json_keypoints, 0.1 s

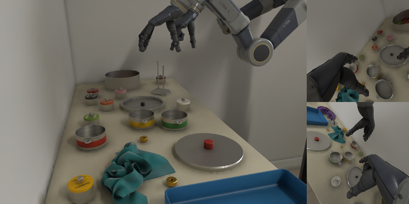R 543 175 267, 2 2 -100, 65 76 3, 72, tips 15 -12 123, 15 106 124, 6 44 74, -10 40 66, -21 39 60. L 602 352 285, 3 0 -100, -100 0 -3, 96, tips 15 12 123, 21 -106 124, 4 -106 125, -13 -107 122, -28 -104 102. Base. Camera 451 1206 404, 20 -92 -34, -98 -20 -3
{"right": {"points": [540.3, 172.9, 387.3, 512.6, 140.5, 266.1, 572.8, 209.9, 268.6], "thumb": [15.1, -12.3, 123.0], "index": [15.4, 105.5, 123.8], "middle": [6.0, 43.6, 74.1], "ring": [-10.1, 40.3, 66.5], "little": [-21.3, 39.2, 60.0]}, "left": {"points": [598.1, 352.1, 405.2, 543.8, 351.6, 283.5, 659.8, 351.5, 287.0], "thumb": [15.0, 12.0, 123.1], "index": [21.1, -105.7, 124.2], "middle": [4.0, -106.2, 125.3], "ring": [-12.6, -106.9, 121.5], "little": [-28.2, -104.4, 102.2]}, "base": [0.0, 0.0, 0.000]}

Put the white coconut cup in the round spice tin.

{"right": {"points": [538.6, 180.0, 385.5, 511.3, 148.1, 264.1, 570.0, 218.2, 267.0], "thumb": [14.9, -12.0, 123.1], "index": [15.6, 105.6, 124.2], "middle": [6.1, 43.6, 74.0], "ring": [-10.1, 40.4, 66.4], "little": [-21.0, 38.9, 60.6]}, "left": {"points": [598.3, 351.9, 405.2, 544.0, 351.5, 283.5, 659.9, 351.4, 287.0]}}
